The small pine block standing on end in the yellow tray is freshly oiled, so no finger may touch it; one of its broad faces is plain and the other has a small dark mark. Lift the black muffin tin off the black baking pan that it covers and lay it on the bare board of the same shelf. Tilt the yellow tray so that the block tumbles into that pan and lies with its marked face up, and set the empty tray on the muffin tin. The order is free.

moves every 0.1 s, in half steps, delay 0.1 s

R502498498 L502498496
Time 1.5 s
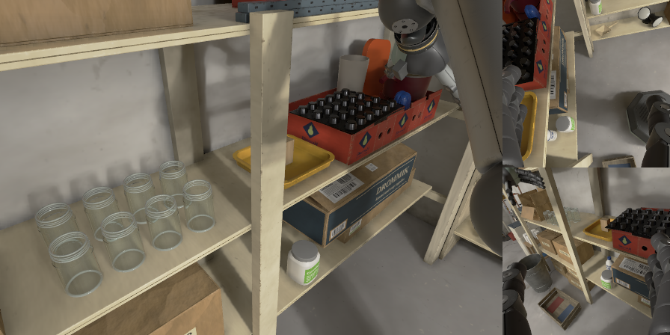C531 R711556457401516506508513599126t500425645i523574647m500574647r477574647e811586395 L585549406555563556554524420126t500576645i523426647m500426647r477426647e562547304

Le504492492
Le513482484
L502500498e519474481
L498500502500498500500t500497500i500503500m500503500r500503500e513478484
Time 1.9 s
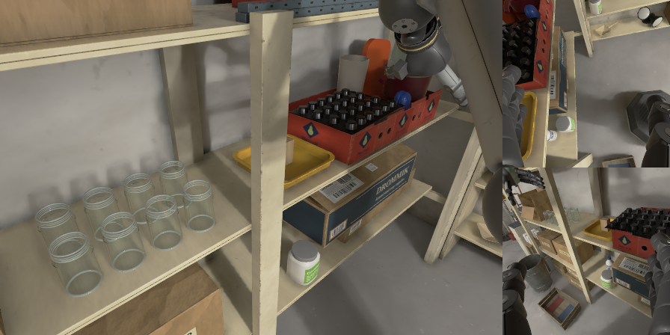C531 R711556457401516506508513599126t500425645i523574647m500574647r477574647e811586395 L585549406555563556554524420126t500576645i523426647m500426647r477426647e564545302

L492506514500494504500t500494500i500506500m500506500r500506500e496494504
R500500496 L479514533500488508500t500491500i500509500m500509500r500509500
L464526561498480514500t500490500i500510500m500510500r500510500
L453536582497472518500t500490500i500510500m500510500r500510500
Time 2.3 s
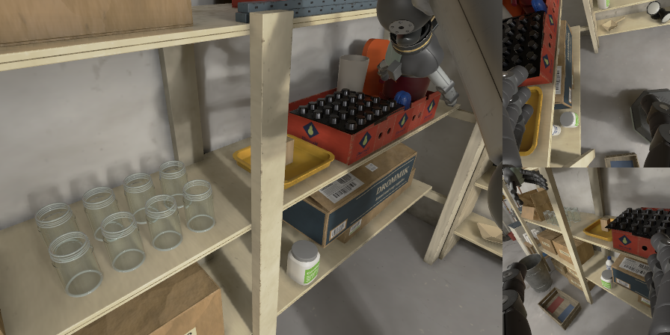C531 R711556457401516506508513599126t500425645i523574647m500574647r477574647e811586395 L582552412548565558558526423117t500568645i523434647m500434647r477434647e564542303

L449538594499468520500t500492500i500510500m500510500r500510500
L449536598503468520500t500494500i500510500m500510500r500510500
L452532600507468522500t500494500i500511500m500511500r500511500
L458526601511470522500t500493500i500511500m500511500r500511500
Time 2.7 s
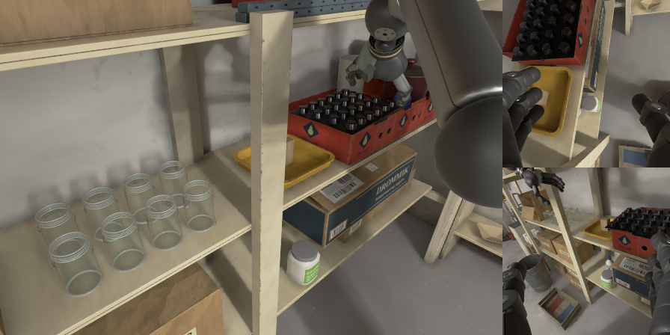C531 R711556457401516506508513599126t500425645i523574647m500574647r477574647e811586395 L570561433525571566569535437095t500559646i523447647m500447647r477447647e556538314

L462522605515472523500t500492499i500511500m500511500r500511500
R502498498 L466516609521472523500t500492499i500511500m500511500r500511500
L472512609525472521500t500491500i500512500m500512500r500512500
L480506607529474519500t500491500i500512500m500512500r500512500
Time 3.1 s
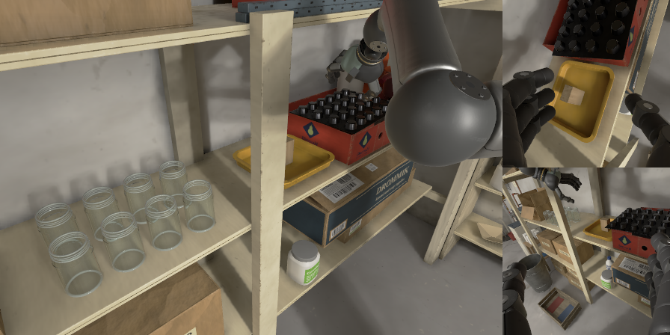C531 R711556457401516506508513599126t500425645i523574647m500574647r477574647e811586395 L561565457499564577573553457073t500551645i523460647m500460647r477460647e549536329

L488500604533476519500t500490500i500512500m500512500r500512500
L493496598535474519500t500490500i500505500m500505500r500505500
L497494588537472515500t500490500i500505500m500505500r500505500
L497494578538470511500t500490500i500504500m500504500r500504500
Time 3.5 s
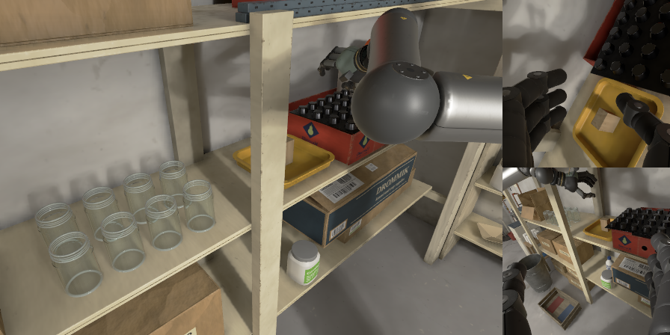C531 R711556457401516506508513599126t500425645i523574647m500574647r477574647e811586395 L558566480476543587570569485052t500540645i523471647m500471647r477471647e544538345

L496494564536468509500t500489500
L492498548532464507500t500495499i500503499m500503499r500503499
L487504530528458503500t500499500i500501500m500501500r500501500
L481510515524458499500t500497500
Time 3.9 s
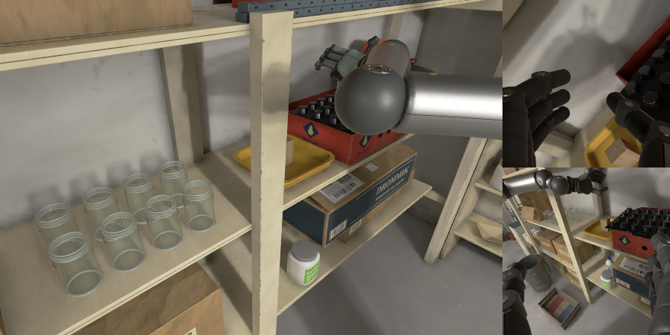C531 R711556457401516506508513599126t500425645i523574647m500574647r477574647e811586395 L555565493452520586565573519038t500531645i523475647m500475647r477475647e543542362

L480516503516460495500t500497500i500501500m500501500r500501500
L482518493510466492500t500488497i500506498m500506498r500506498
L492506494506478496500t500498500i500499500m500499500r500499500e510526548
L498502496502488498500t500499500i500498500m500498500r500498500e509532532
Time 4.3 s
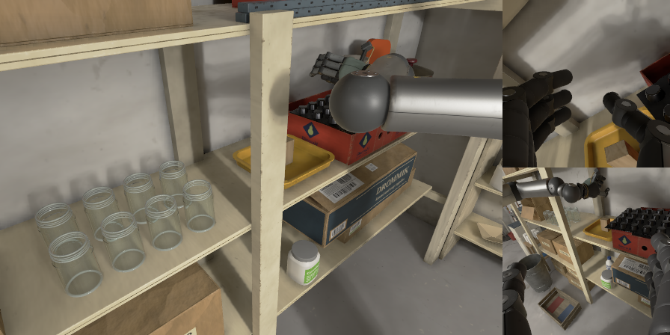C531 R711556457401516506508513599126t500425645i523574647m500574647r477574647e811586395 L551569494432513572559568544030t500525644i523478646m500478646r477478646e545548375

L494508492500490496500t500502501i500497501m500497501r500497501
L490508490500490496500
L494504492500492496500
L496504492500492496500
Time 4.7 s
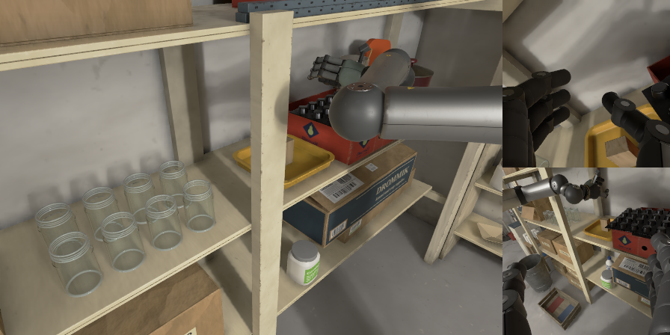C531 R711556457401516506508513599126t500425645i523574647m500574647r477574647e811586395 L549570493427514567557566548034t500526645i523475647m500475647r477475647e546554380

L494504490500492496500e506536500
L492502490500492498500
L494502490500492498500
L496500490500492498500
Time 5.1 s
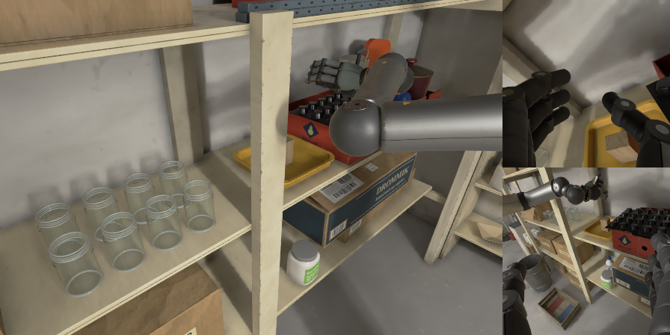C531 R711556457401516506508513599126t500425645i523574647m500574647r477574647e811586395 L548572492424516563556565551034t500526645i523475647m500475647r477475647e547562380

L494510488498488494500
L481528477497476484500e532590513
L467548467493464474500e547614516
L461560461487460468500
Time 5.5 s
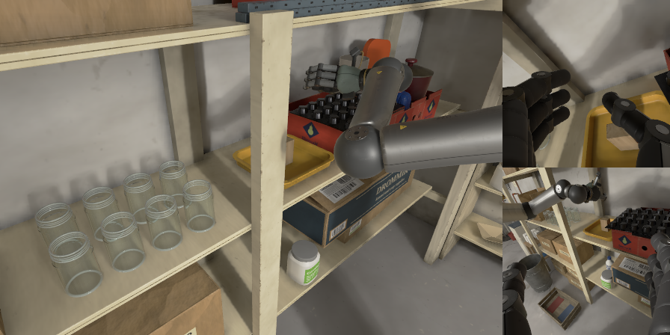C531 R711556457401516506508513599126t500425645i523574647m500574647r477574647e811586395 L544577489418525551554561558034t500526645i523475647m500475647r477475647e551575382

L463560461485464463500
L463558465487470458500
L459554469490474456500
L455548472492480454500
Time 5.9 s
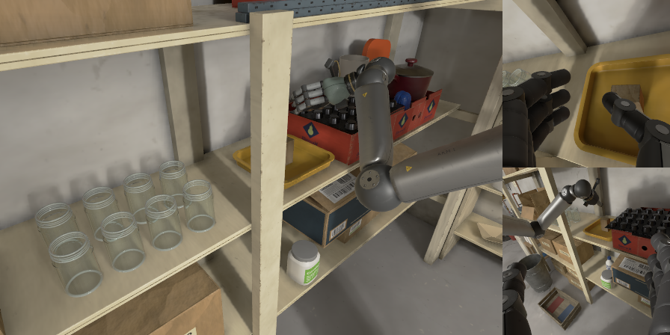C531 R711556457401516506508513599126t500425645i523574647m500574647r477574647e811586395 L536591481420554526556551565034t500526645i523475647m500475647r477475647e566599387

L447544474494486452500
L437542476498492454500
L429542474502494456500
L425548471503498458500
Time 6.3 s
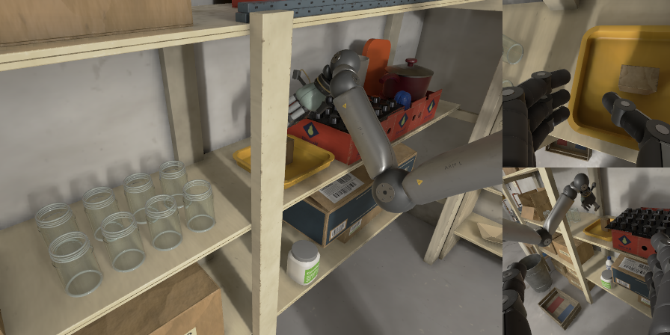C531 R711556457401516506508513599126t500425645i523574647m500574647r477574647e811586395 L523602475442580517565532569034t500526645i523475647m500475647r477475647e580607396

L427556471505504460500
L435566472507508462500
L447570474507508468500
L467556483505508478500
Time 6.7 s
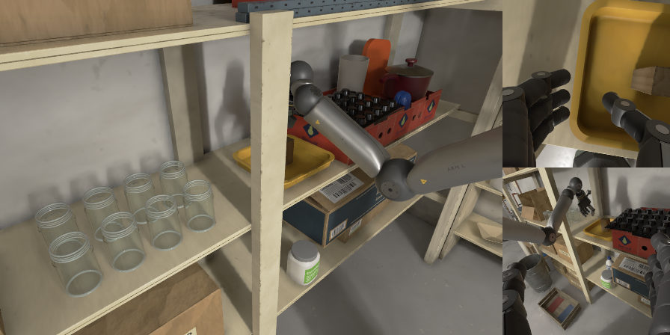C531 R711556457401516506508513599126t500425645i523574647m500574647r477574647e811586395 L509616470470593522573508568034t500526645i523475647m500475647r477475647e584605404

L482532489502506488500
L492512492502502494500
hold
L502496498500500502500
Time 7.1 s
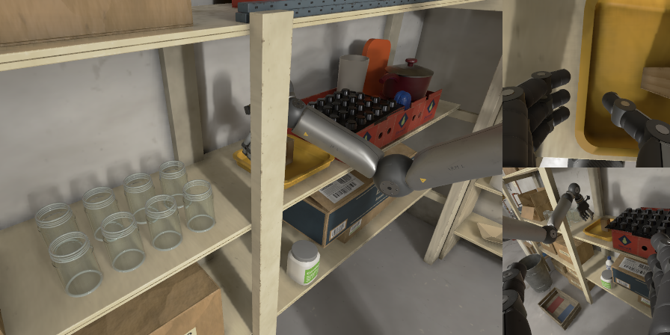C531 R711556457401516506508513599126t500425645i523574647m500574647r477574647e811586395 L505623468480595525576499565034t500526645i523475647m500475647r477475647e582603406

hold
hold
hold
L502496496
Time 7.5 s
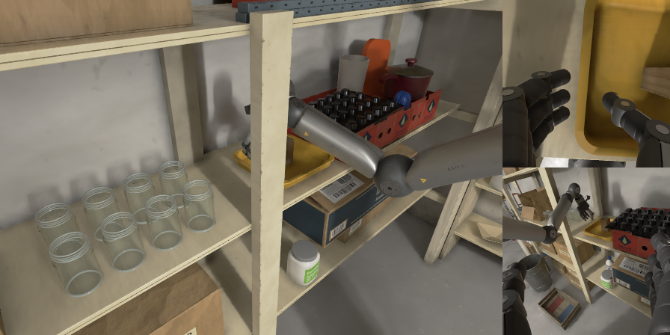C531 R711556457401516506508513599126t500425645i523574647m500574647r477574647e811586395 L506623469479595524576500565034t500526645i523475647m500475647r477475647e582603405

L502494494
L502494494
hold
hold
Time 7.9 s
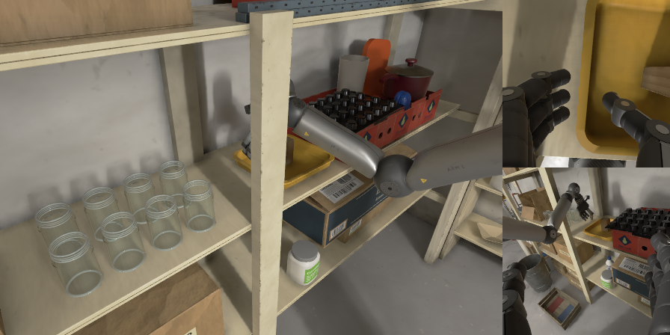C531 R711556457401516506508513599126t500425645i523574647m500574647r477574647e811586395 L505623468479595524576500565034t500526645i523475647m500475647r477475647e582603405

hold
L502506498t500499500i500501500m500501500r500501500
L502520498502500502500
L502540498504500504500
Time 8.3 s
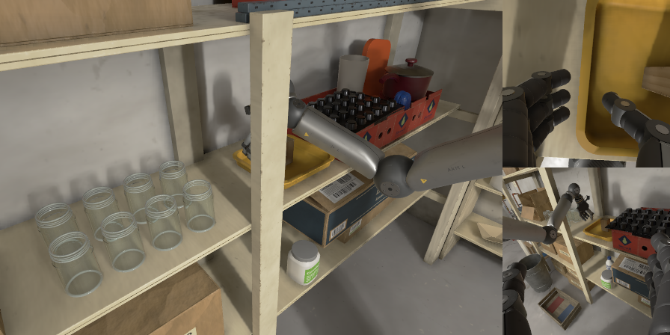C531 R711556457401516506508513599126t500425645i523574647m500574647r477574647e811586395 L505624468479595524576500565033t500526645i523475647m500475647r477475647e583603405

L500554498506502504500t500499500i500502500m500502500r500502500
L500556500506502504500t500498500i500501500m500501500r500501500
L500552500504500504500t500493498i500504499m500504499r500504499
L502540498t500499500i500501500m500501500r500501500
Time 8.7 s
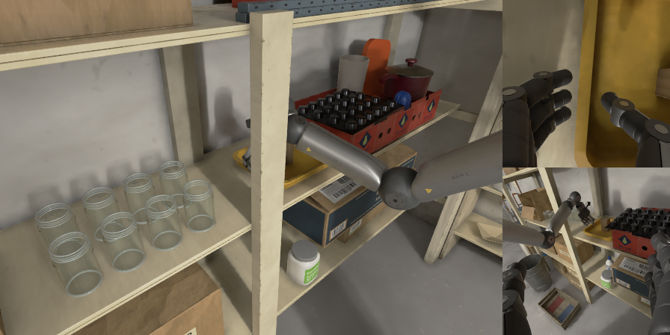C531 R711556457401516506508513599126t500425645i523574647m500574647r477574647e811586395 L505636468477593528577500564030t500525645i523477647m500477647r477477647e585608401

L502530498t500497500i500504500m500504500r500504500e496506486
L502516498t500497501i500504500m500504500r500504500e494500492
L502508496i500505500m500505500r500505500e496500496
Lt500496500i500505500m500505500r500504500
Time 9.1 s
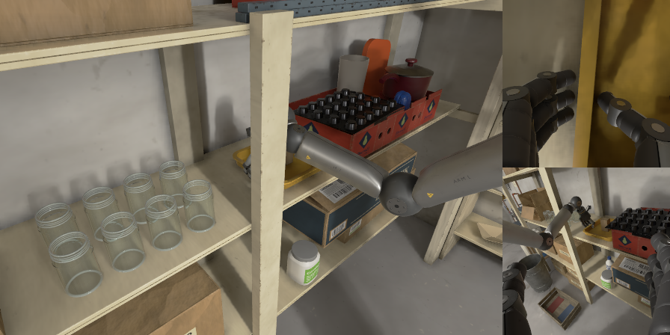C531 R711556457401516506508513599126t500425645i523574647m500574647r477574647e811586395 L505641468476593528576500565022t500521645i523481646m500481646r477480646e585610397

Lt500495500i500504500m500504500r500504500
Lr500504500
Lt500494498i500503499m500503499
Lt500486494i500508498m500508498r500508498
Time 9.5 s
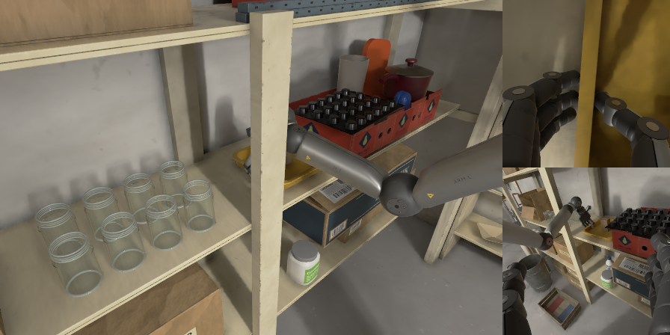C531 R711556457401516506508513599126t500425645i523574647m500574647r477574647e811586395 L505641468476593528576501564014t500516645i523485646m500485646r477483646e584610397

Lt500477488i500513495m500513495r500514495
L502502500t500476486i500513494m500513494r500515494
L502498498502500500500t500481489i500512495m500513494r500511496
L502498498t500482490r500509497
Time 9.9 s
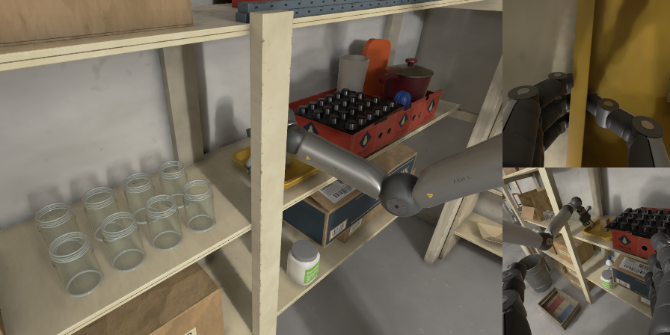C531 R711556457401516506508513599126t500425645i523574647m500574647r477574647e811586395 L505642468476593528576501564000t500506640i523491644m500491644r477491644e584610397

Lt500487494i500509497m500509497r500506499
Lt500488494i500508497r500505499
Lt500485492i500509496m500510496r500506498
Lt500482490i500511495m500512495r500508497
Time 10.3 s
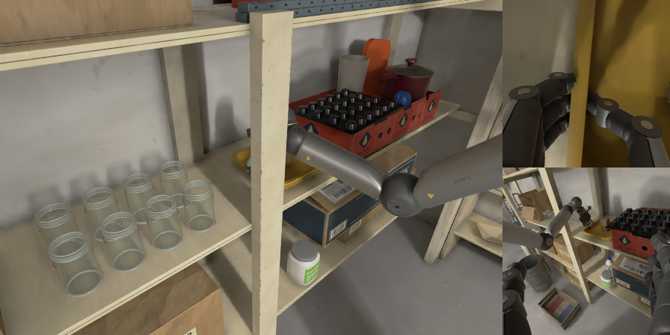C531 R711556457401516506508513599126t500425645i523574647m500574647r477574647e811586395 L505642468476593528576500564000t500507641i523491645m500491645r477491644e585610397

Lt500481489i500512495r500509497
L502498498t500481489i500513495m500513494r500510497
L506492496500496500500m500514494
L510486494502490500500
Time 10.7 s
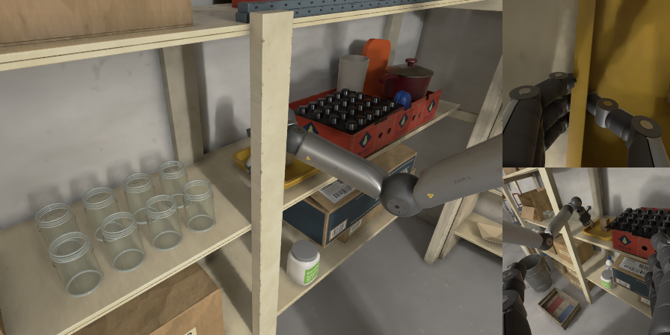C531 R711556457401516506508513599126t500425645i523574647m500574647r477574647e811586395 L505642468476593528576500565000t500506641i523492645m500491645r477491645e585610397

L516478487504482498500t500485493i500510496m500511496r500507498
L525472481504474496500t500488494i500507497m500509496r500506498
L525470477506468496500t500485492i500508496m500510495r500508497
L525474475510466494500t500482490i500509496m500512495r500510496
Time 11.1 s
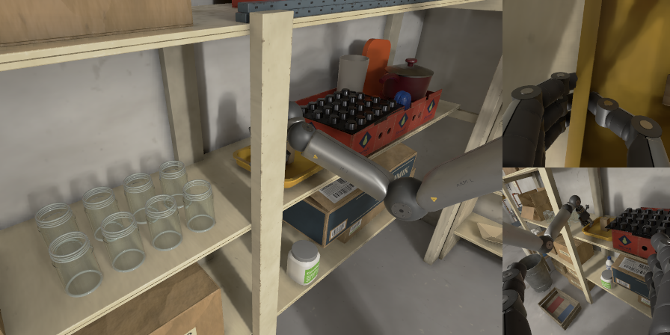C531 R711556457401516506508513599126t500425645i523574647m500574647r477574647e811586395 L509638466473593526565498576000t500507642i523493645m500491645r477490645e588613397

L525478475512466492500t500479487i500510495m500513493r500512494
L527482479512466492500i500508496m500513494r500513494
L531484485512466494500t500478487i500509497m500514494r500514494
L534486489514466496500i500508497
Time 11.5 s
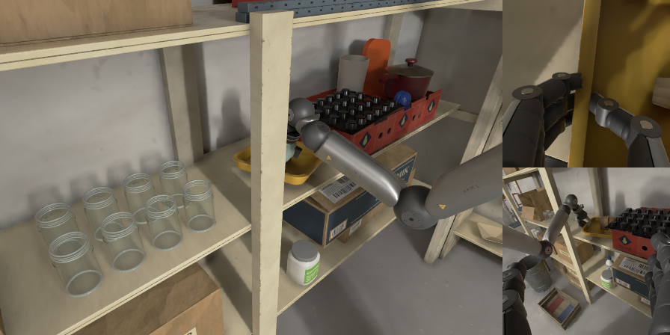C531 R711556457401516506508513599126t500425645i523574647m500574647r477574647e811586395 L515634461471592527544488589000t500508642i523495644m500492645r477489645e594617395

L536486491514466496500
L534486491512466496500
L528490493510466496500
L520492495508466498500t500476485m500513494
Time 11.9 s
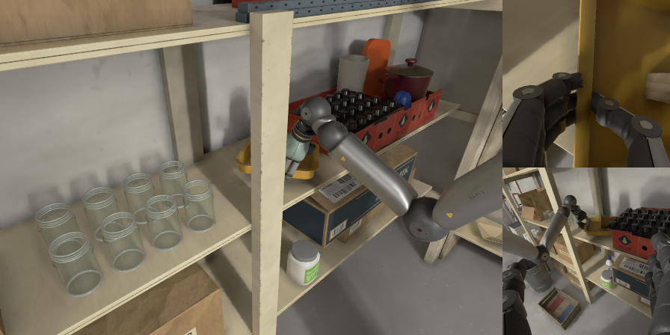C531 R711556457401516506508513599126t500425645i523574647m500574647r477574647e811586395 L522631460466590527520479596000t500509643i523495644m500492645r477490645e597622389

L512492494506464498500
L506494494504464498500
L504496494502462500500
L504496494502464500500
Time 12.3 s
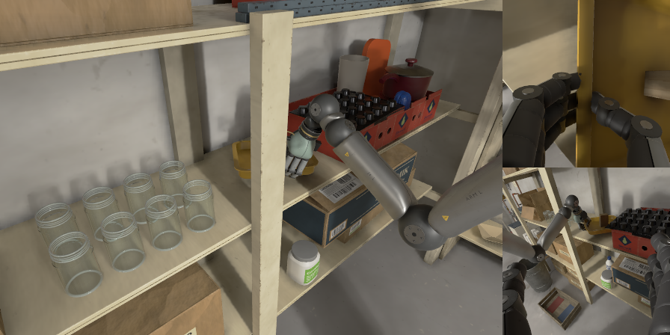C531 R711556457401516506508513599126t500425645i523574647m500574647r477574647e811586395 L524631459460590519493477597000t500509643i523495644m500492645r477490645e593622383

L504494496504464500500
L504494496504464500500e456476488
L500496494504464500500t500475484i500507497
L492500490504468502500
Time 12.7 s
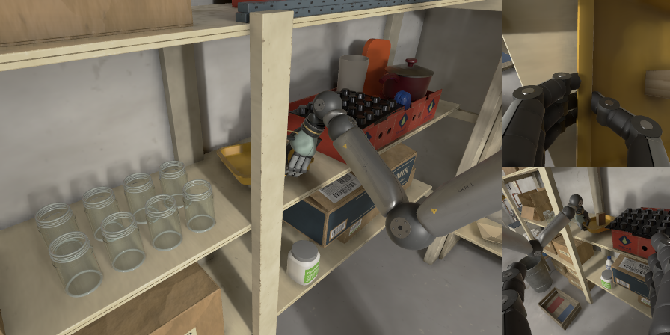C531 R711556457401516506508513599126t500425645i523574647m500574647r477574647e811586395 L524631458456590507466476591000t500509643i523495644m500492645r477490645e584618379

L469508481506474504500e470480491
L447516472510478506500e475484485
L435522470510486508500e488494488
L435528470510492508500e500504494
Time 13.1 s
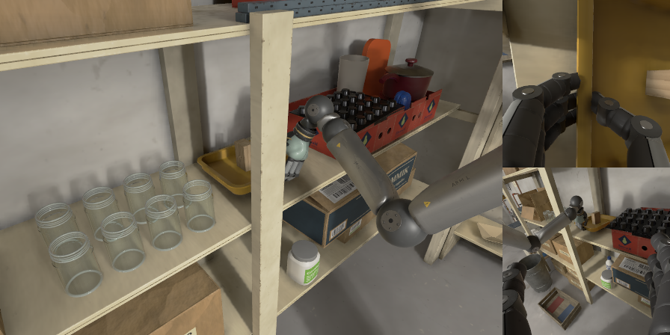C531 R711556457401516506508513599126t500425645i523574647m500574647r477574647e811586395 L516634454453588503451471582000t500509643i523495644m500492645r477490645e577613377

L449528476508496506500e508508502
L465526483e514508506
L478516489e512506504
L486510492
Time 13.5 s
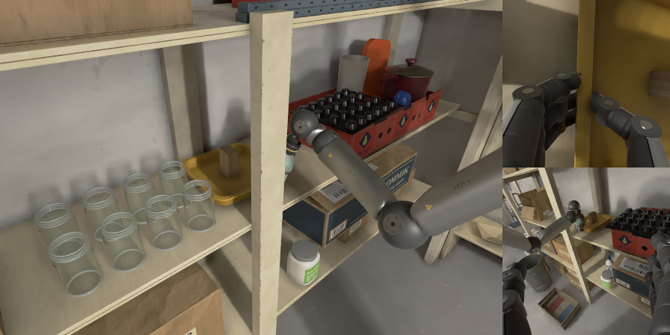C531 R711556457401516506508513599126t500425645i523574647m500574647r477574647e811586395 L505641450451587504449467580000t500509643i523495644m500492645r477490645e578615377

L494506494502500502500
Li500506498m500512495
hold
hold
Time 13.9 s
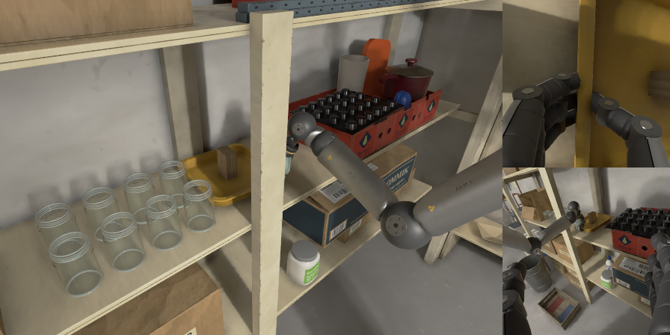C531 R711556457401516506508513599126t500425645i523574647m500574647r477574647e811586395 L504641450450586505450466580000t500509643i523495644m500492645r477490645e579615377

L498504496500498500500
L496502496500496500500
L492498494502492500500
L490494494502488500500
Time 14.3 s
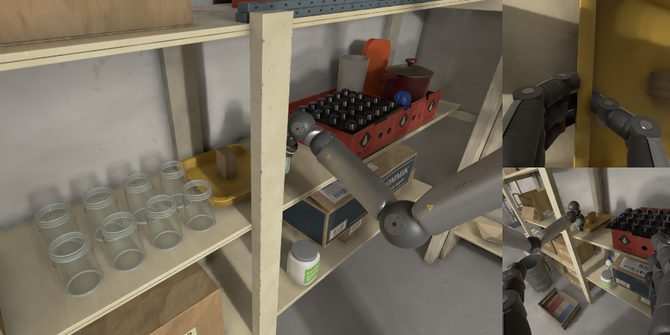C531 R711556457401516506508513599126t500425645i523574647m500574647r477574647e811586395 L503641449450587503448467579000t500509643i523495644m500492645r477490645e579615377

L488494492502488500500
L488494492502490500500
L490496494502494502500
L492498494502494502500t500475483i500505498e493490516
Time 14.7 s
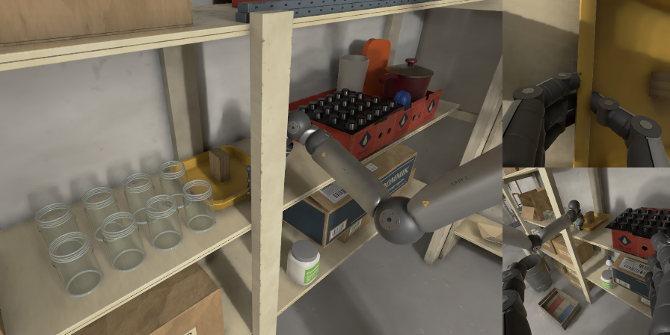C531 R711556457401516506508513599126t500425645i523574647m500574647r477574647e811586395 L500641448450587500442467574000t500509643i523495644m500492645r477490645e576613378

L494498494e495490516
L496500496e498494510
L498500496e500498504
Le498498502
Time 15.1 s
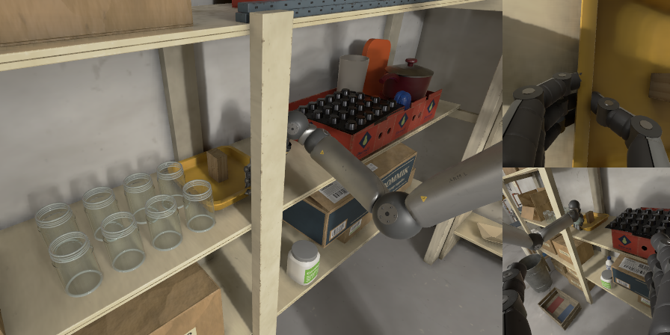C531 R711556457401516506508513599126t500425645i523574647m500574647r477574647e811586395 L499641448450587499441467573000t500508643i523495644m500492645r477489645e576611380

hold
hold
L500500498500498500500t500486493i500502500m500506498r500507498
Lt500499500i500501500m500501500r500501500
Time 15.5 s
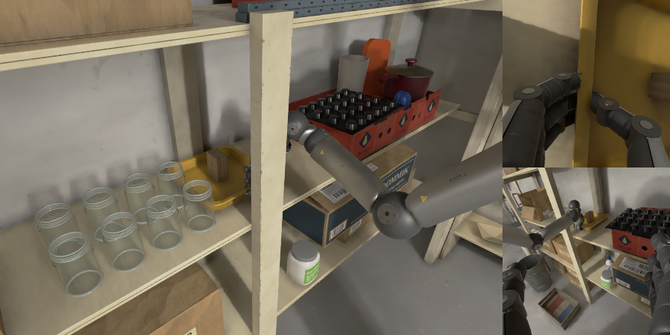C531 R711556457401516506508513599126t500425645i523574647m500574647r477574647e811586395 L499641447450587499441467573000t500508643i523495644m500492645r477489645e576611380

Lt500501500i500499500m500499500r500499500
hold
Lt500500499i500498500m500499500r500499500
Lt500500499i500498500m500498500r500499500
